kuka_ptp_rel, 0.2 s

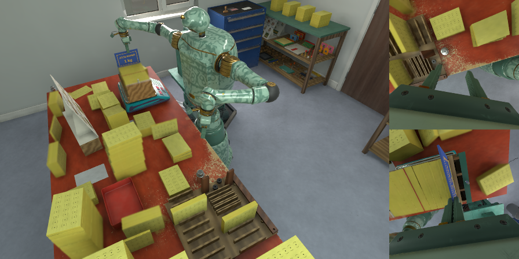R joints 113 103 -91 89 136 -136 51, 269 -651 367, 0 0 -100, -24 -97 0, 2. L joints 105 87 -96 121 123 -103 23, 379 403 326, 13 -5 -99, -69 -73 -5, 58. Torso joints 387. Base. Camera 927 1085 1156, -43 -59 -68, -79 62 -4

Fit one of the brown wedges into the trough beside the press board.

R: PTP_REL {A1 0.00, A2 0.10, A3 -0.08, A4 0.14, A5 -0.08, A6 0.15, A7 -0.06}
R: GRIP(0.0)
L: PTP_REL {A1 -2.22, A2 2.44, A3 -0.45, A4 -3.30, A5 -1.06, A6 1.25, A7 -14.23}
